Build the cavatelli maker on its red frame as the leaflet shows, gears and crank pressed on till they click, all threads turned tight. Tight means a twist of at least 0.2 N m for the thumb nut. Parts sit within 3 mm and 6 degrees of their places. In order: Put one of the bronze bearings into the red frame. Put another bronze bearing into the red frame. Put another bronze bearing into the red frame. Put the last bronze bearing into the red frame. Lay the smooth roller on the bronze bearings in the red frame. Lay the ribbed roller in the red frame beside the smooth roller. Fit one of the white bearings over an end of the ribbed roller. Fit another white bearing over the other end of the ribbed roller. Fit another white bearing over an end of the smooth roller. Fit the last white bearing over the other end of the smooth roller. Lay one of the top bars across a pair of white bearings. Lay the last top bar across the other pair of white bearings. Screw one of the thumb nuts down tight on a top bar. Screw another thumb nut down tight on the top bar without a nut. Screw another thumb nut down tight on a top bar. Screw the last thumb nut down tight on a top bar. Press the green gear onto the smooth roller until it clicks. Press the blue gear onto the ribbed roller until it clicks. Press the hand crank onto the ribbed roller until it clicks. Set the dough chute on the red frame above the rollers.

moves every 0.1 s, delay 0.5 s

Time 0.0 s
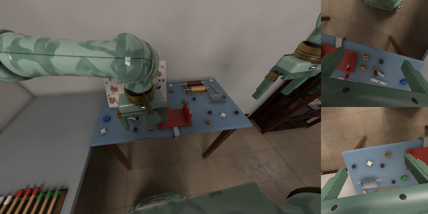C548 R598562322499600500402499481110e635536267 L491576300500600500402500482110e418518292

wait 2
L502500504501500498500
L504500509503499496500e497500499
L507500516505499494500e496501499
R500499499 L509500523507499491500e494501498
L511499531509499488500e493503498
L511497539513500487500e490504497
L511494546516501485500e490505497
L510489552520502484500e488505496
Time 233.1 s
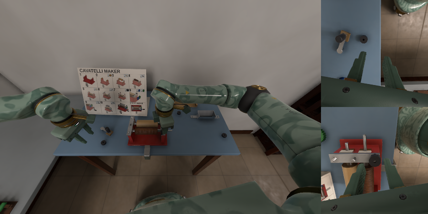C548 R506610317501600501532500405036e578560315 L423609306500600499481499402038e374528258

R537495508500458500500 L500513507500454501500
R536496507500458500500 L500512506500454501500
R536497508500458500500 L500513506500454500500
R536497508500459500500 L500513505500455500500
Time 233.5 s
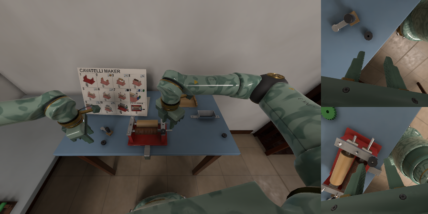C548 R512602318501600501572500431036e583550317 L423615309500600499547499412042e375533260

R537497508501459500500 L499513505500454500500
R534498507501462500500 L500513504500457500500
R530498506500466500500 L500513503500462500500
R526498505500475499500 L499516501500472501500
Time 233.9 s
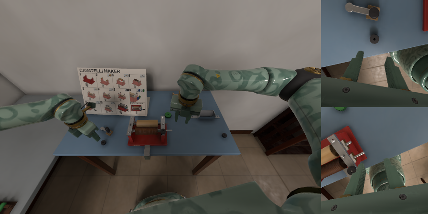C548 R528600322500600500599500485036e598543311 L423620312500600499592500461042e376539262

R523498504500484499500 L499518500501483501500
R514499503 L500513500501491500500
R505500501500498500500 L500505500
R501500500
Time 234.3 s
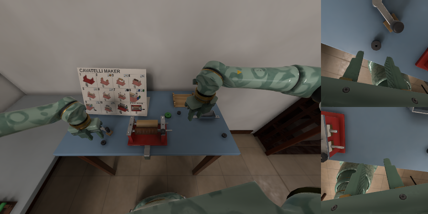C548 R543600325499600500591501541036e611538303 L423626314500600499597500524042e377545263

hold
L501500499
L502512500
L503525500500499500500
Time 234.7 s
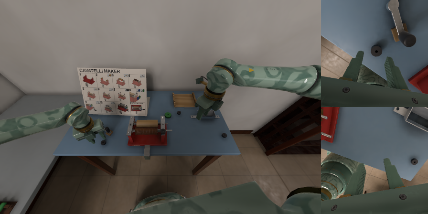C548 R550599327500600499581501559036e617536297 L423632314500600500589500546042e378550263

L502526500
L501519500
L500510500
L500504500500500500460
L500501500500500500460
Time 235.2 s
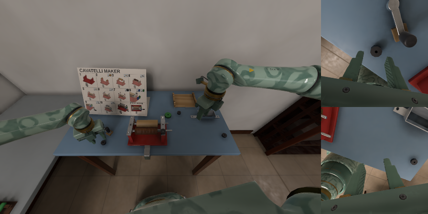C548 R551599327500600499581501559036e617536297 L423634314500600500589500545042e379551264

L500500499500500500475
hold
L501499500
L503487501500498500500
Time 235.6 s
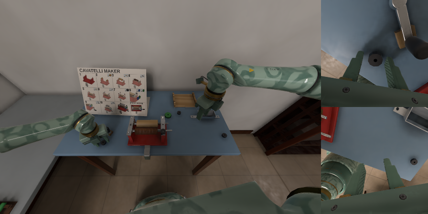C548 R551599327500600499581501559036e617536297 L424643315500600500589500546042e381556265

L506472503500494500500
L516463510500481500500e504484510
L528462518500466500500
R500500500 L536464523500458500500
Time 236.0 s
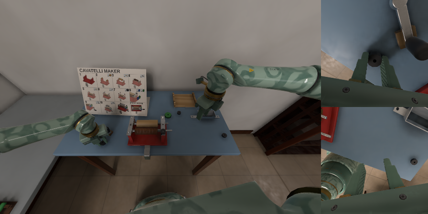C548 R551599327500600499581501559036e617536297 L424643315500600499589500546024e381556265

L538467524499456500500
L537468524499456500500
L538469524500456500500
L539469525500455500500
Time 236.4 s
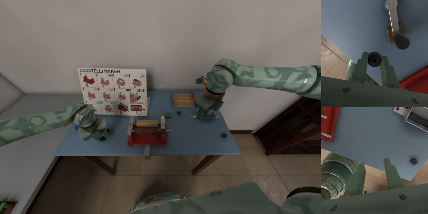C548 R551599327500600499581501559036e617536298 L429632318500600500578500563024e381553267

L538471525500457500500
L537475524500460500500
L534481521500466500500
L523496514501478500500
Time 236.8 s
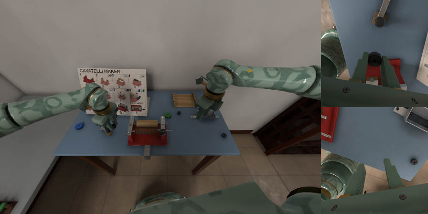C548 R550600327500600499581501559036e617536297 L445618328500600499524501597024e391550277

L512510507501490500500
L504512502
hold
hold
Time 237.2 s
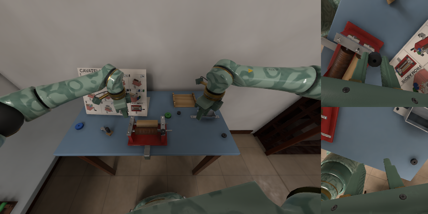C548 R550600327500600499581501559036e617536297 L461606338500600499464501593024e405548288

hold
L497504498500488500500
L495508497500477500500
L496510497500472500500
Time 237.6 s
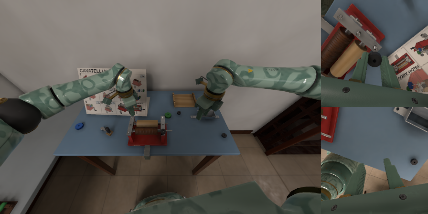C548 R550600327500600499581501559036e617536297 L466609341500600499451500587024e413550291

L498509498500472501500
L499508499500472501500
L500507500500474500500
L500505500500483500500
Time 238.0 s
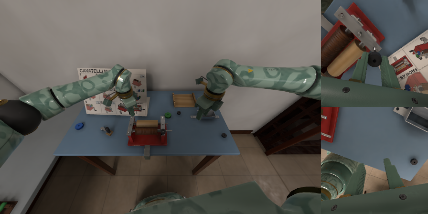C548 R550600327500600499581501559036e617536297 L465610341500600500441500581024e412551291

L500504499
hold
hold
hold
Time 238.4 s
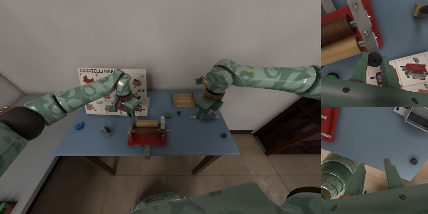C548 R550600327500600499581501559036e617536297 L464614340499600500414499550024e412556290

L500502499
L500504499
L500504500
L500502499500504500500
L500502499500523500500
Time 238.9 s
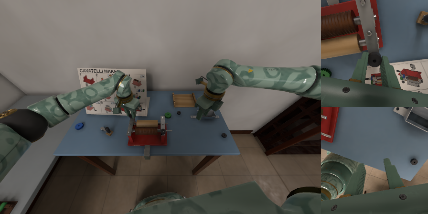C548 R550600327500600499581501559036e617536297 L464615340499600500409499542024e412558289

L500502499499544500500
L500502499499554500500
L500502500500557499500
L500502500500557499500
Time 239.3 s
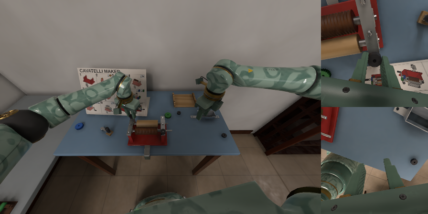C548 R550600327500600499581501559036e617536298 L464616340499600500409499542024e412559289

L500501500500557500500
L500501500500557500500
L500501500500557500500
L500501500500557500500
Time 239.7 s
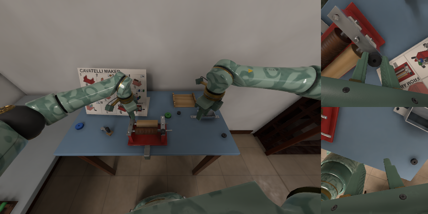C548 R550600327500600499581501559036e617536298 L464616340499600500442500581024e412555290

L500501500500557500500
L500501501500556500500
L500501501500557499500
L501501501501556499500
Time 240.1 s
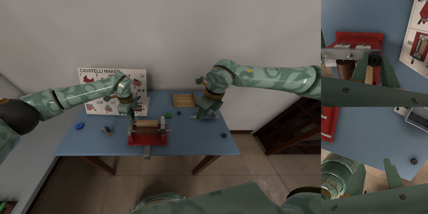C548 R550600327500600499581501559036e617536298 L464616340500600499531501595024e412551291

L501501501501557499500
L501500501501556499500
L501500501501554499500
L501500501500542499500
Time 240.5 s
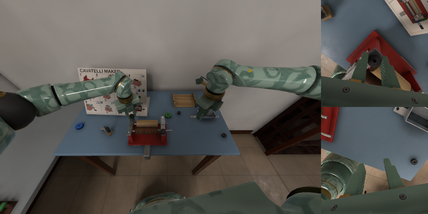C548 R550600327500600499581501559036e617536298 L464616340499600499591501542024e412546292

L502500501500528499500
L502500501500521499500
L502500501500519499500
L502500501500519499500
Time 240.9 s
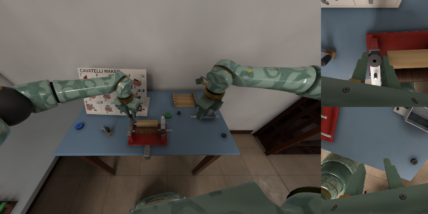C548 R550600327500600499581501559036e617536298 L464616340499600499593501462024e413542293

L502500501500521499500
L502500501500534499500
L502500501500548499500
L502500501500555499500
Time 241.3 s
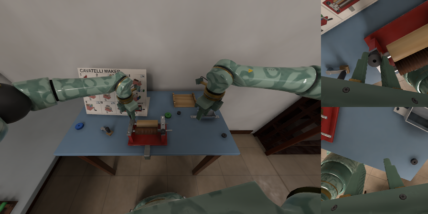C548 R550600327500600499581501559036e617536298 L464617340499600499569500428024e413540293

L502500501500557499500
L502500501500557499500
L503500501500556499500
L503500501500556499500
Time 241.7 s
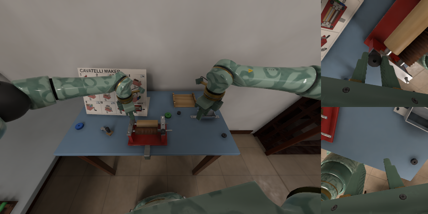C548 R550600327500600499581501559036e617536298 L464617340499600499534500406024e414539293

L503500501500557499500
L503500500500557499500
L502500500500557499500
L502499500500556499500
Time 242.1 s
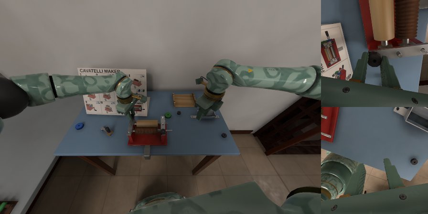C548 R550600327500600499581501559036e617536298 L464617340499600499454498411024e415537294

L502499500500553499500
L502499500500534499500
L502499500500513499500
hold
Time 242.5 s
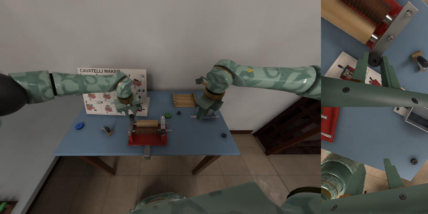C548 R550600327500600499581501559036e617536298 L464617340498600499404498474024e416534294

hold
L500499500500500500500
hold
hold
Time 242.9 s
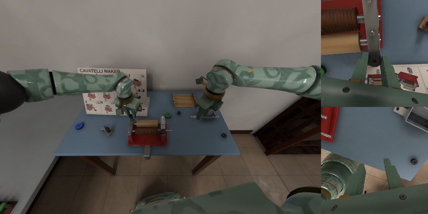C548 R550600327500600499581501559036e617536298 L464617340498600499406499533024e416533294

hold
L502499500500476499510
L502499500500453499500
L502500500500443499500
L500500500500443499500
L500500500500443500500
L500500499500443500500
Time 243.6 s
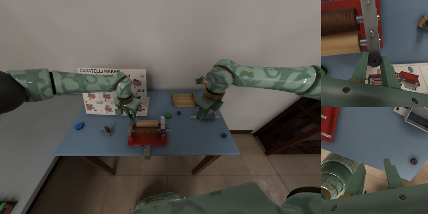C548 R550600327500600499581501559036e617536298 L464617340498600499406498534024e416533294

L501500499500443500500
L500499500500443500500
L499500499499443500500
L500500499500443500500
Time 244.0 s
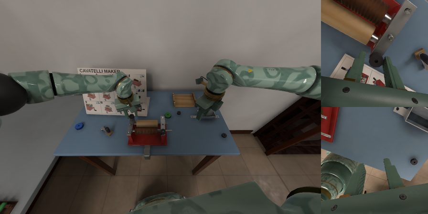C548 R550600327500600499581501559036e617536297 L464617340499600499408499461034e415534294

L500500500500443500500
L500499499500443500500
L499499499500443500500
L499500499500443500500
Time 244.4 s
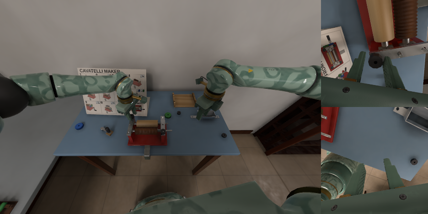C548 R550600327500600499581501559036e617536297 L464617340499600500467499405034e415536294

L500500500500443500500
L500500500499443500500
L500500499499443501500
L500499499500443501500
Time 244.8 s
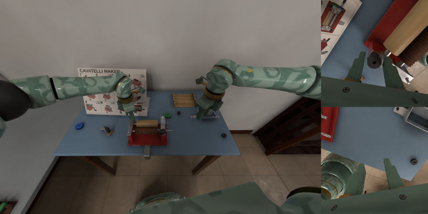C548 R550600327500600499581501559036e617536297 L464617340499600499548500412034e414539293

L500499499500444500500e497512498
L500500500500443500500
L499501500500442501500
L500500500500443501500
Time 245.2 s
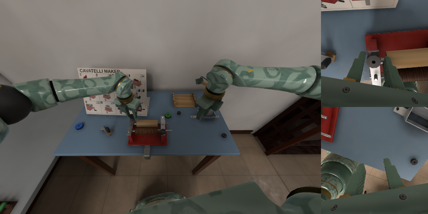C548 R550600327500600499581501559036e617536297 L464617340500600499597500477034e413542293

L500500499500443500500
L500499499500443500500
L500500499500443500500
L500500499500443500500
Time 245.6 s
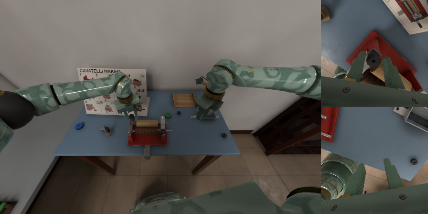C548 R550600327500600499581501559036e617536297 L464617340500600499582501557034e412546292

L500500499499443501500
L500499500499444501500
L500500500500451500500
L499500499501458500500
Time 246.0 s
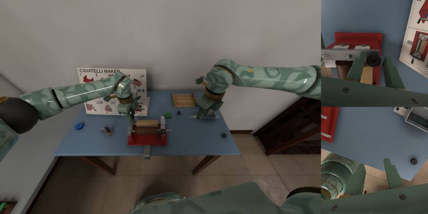C548 R550599327500600499581501559036e617536297 L464617340500600500512501599034e412550291

L499500499500465501500e504523494
L500500499500478501500e506524494
L500501499500491500500
hold
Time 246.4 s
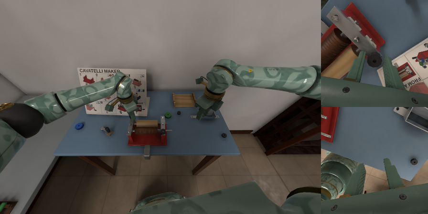C548 R550599327500600499581501559036e617536297 L464616340499600499435500576034e412554291

hold
L500500499500501500466
hold
L500499500
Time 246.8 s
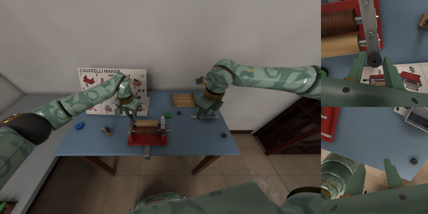C548 R550600327500600499581501559036e617536298 L464617340499600499406500535034e413562289

hold
L500499500500504500500
L500499500500523500500
L500499500500544500500
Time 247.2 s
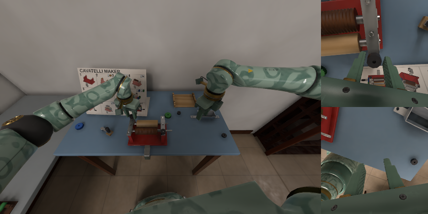C548 R550600327500600499581501559036e617536297 L464617340500600499406500534026e413563288

L500499500500554500500
L500499500500557499500
L500499500500557499500
L500498500500558499500
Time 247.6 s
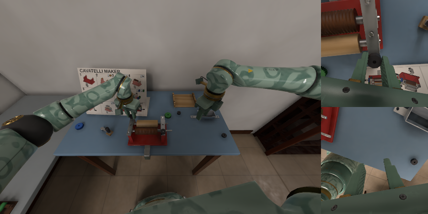C548 R550600327500600499581501559036e617536298 L464617340499600499407500536024e413563288

L500498500500558500500
L501498500500557500500
L501498500500556500500
L501498500500557499500
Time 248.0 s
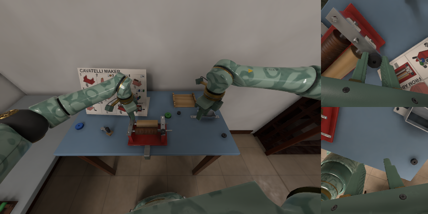C548 R550600327500600499581501559036e617536298 L464617340499600499453500588024e412558290

L501498500500557499500
L501498500501557499500
L501498500501557499500
L501498500500557499500
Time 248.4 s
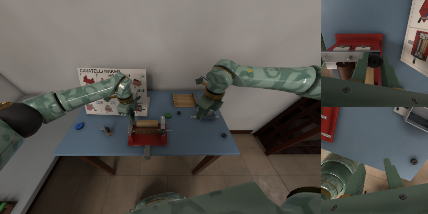C548 R550600327500600499581501559036e617536298 L464617340499600499525501597024e412553291

L501497500500557499500
L501497500500558499500
L501497500500557499500
L501497500500558499500
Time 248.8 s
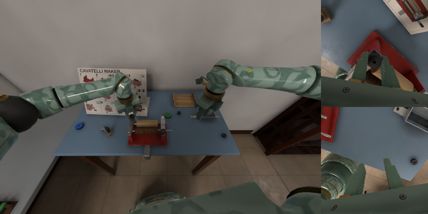C548 R550600327500600499581501559036e617536297 L464617340499600499593501537024e412548292

L501497500500557499500
L502497501500557499500
L502497501500557499500
L502497501500557499500
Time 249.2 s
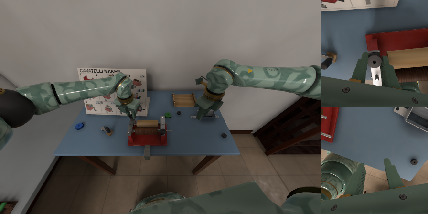C548 R550600327500600499581501559036e617536297 L464617340499600499590501456024e413544293

L502497501500557499500
L502497501500557499500
L502497501500557499500
L502497501500558499500
